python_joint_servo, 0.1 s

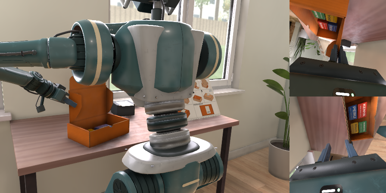R joints 111 -6 -101 67 -72 81 -37, 481 112 278, 14 5 -99, -94 -32 -14, 46. L joints 84 72 -106 116 128 -29 118, 423 167 154, 25 -78 -58, 95 30 0, 6. Torso joints 357. Base. Camera -586 423 410, 83 -52 -20, -53 -85 4
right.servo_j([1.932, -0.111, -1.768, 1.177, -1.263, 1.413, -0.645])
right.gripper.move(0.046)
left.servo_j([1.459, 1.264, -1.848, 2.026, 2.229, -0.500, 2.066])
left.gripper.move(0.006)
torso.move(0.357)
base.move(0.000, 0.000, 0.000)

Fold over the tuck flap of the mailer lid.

right.servo_j([1.952, -0.082, -1.782, 1.255, -1.227, 1.401, -0.616])
left.servo_j([1.462, 1.264, -1.849, 2.026, 2.226, -0.500, 2.071])
left.gripper.move(0.000)
torso.move(0.356)
